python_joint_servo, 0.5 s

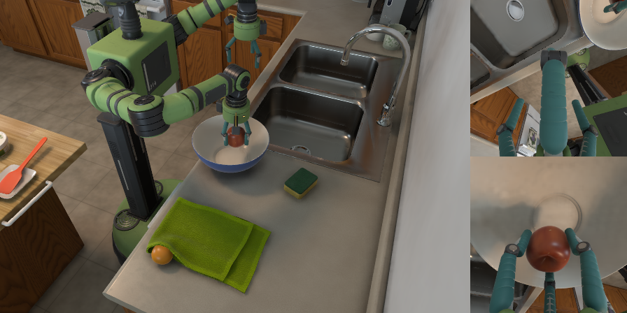R joints 105 30 -97 100 -77 88 104, 461 -89 86, 0 -1 -100, -57 -82 1, 62. L joints 122 38 -88 104 -60 104 -110, 401 135 238, 0 0 -100, 0 -100 0, 102. Torso joints 707. Camera 819 -899 873, -29 65 -70, 92 40 -1
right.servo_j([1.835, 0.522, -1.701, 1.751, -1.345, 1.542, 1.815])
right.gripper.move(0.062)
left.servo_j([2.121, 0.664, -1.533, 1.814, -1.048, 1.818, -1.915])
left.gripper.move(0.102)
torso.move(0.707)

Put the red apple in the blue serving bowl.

right.servo_j([1.754, 0.528, -1.761, 1.779, -1.435, 1.448, 1.833])
right.gripper.move(0.080)
left.servo_j([2.122, 0.662, -1.532, 1.811, -1.046, 1.819, -1.915])
torso.move(0.706)
